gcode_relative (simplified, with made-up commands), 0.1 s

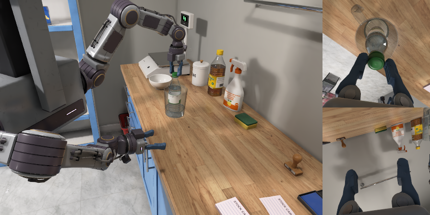R 355 180 129, 52 83 -21, -85 53 0, 72. L 251 559 237, 0 -1 -100, 95 -30 1, 30. Base. Camera 664 -367 618, -41 77 -50, 88 47 0

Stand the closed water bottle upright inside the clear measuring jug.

T2 G91 G1 X0.0 Y0.0 Z-1.7 A0.0 B0.0 C0.0 S0.2
